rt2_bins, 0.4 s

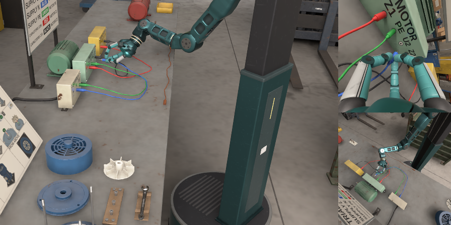R 625 232 66, 65 54 -53, 76 -50 42, 7, tips 0 -14 152, 6 3 149, -12 7 152. Base. Camera -839 1387 815, 58 -65 -49, -72 -69 5

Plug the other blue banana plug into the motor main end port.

0 136 136 125 129 128 135 255 128 127 128 129 128 128 127 128 128 128 128 128
